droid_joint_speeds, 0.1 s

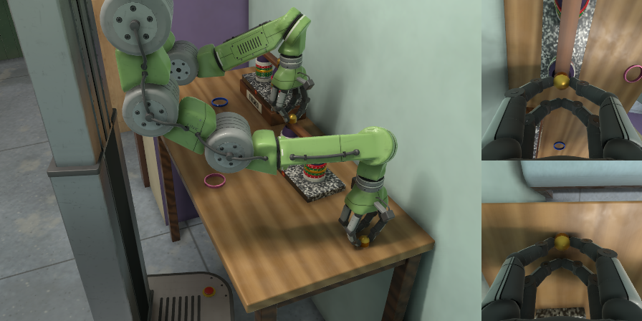R joints 0 1 42 49 144 111 -54, 530 -196 816, 0 0 -100, -95 -32 0, 18, tips 18 -16 147, 18 18 147, -18 5 142, -18 -6 143. L joints -6 -32 66 81 113 156 147, 405 161 948, -1 0 -100, -88 -47 1, 18, tips 18 16 146, 18 -18 146, -18 -5 142, -18 5 142. Torso joints 778. Base. Camera 202 -999 1617, 5 82 -58, 100 -7 -2

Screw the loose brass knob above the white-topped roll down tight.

[0.00, 0.00, 0.00, 0.00, 0.00, 0.00, 0.00, 0.97, 0.000, 0.000, 0.000, 0.000, 0.000, 0.000, 0.000, 0.000, 0.000, 0.000, 0.000, 0.000, 0.03, -0.06, 0.30, -0.36, 0.33, -0.40, -1.85, 0.97, 0.000, 0.034, 0.025, 0.000, -0.045, 0.030, 0.000, -0.045, 0.030, 0.000, 0.045, 0.030, 0.000, 0.000, 0.000, 0.00]
